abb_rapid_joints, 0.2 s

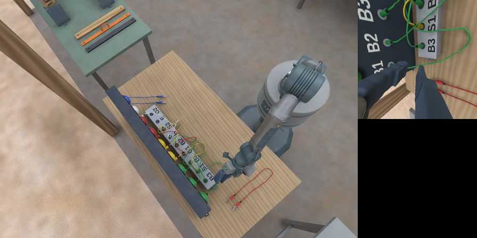R joints -13 38 113 -142 13 83, 677 119 149, 64 1 -77, -73 34 -60, 23. Torso joints 232. Base. Camera 836 158 1382, -15 -33 -93, -78 61 -9
MoveAbsJ [-13.4,38.5,112.7,-142.3,12.9,83.0], vmax, fine, tool0;
g_MoveTo 23.1;
Set_torso [232.1];
Set_base [0.0,0.0,0.0];

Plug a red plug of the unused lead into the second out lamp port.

MoveAbsJ [-15.7,39.1,113.5,-141.5,17.3,74.1], vmax, fine, tool0;
Set_base [0.1,0.0,0.0];
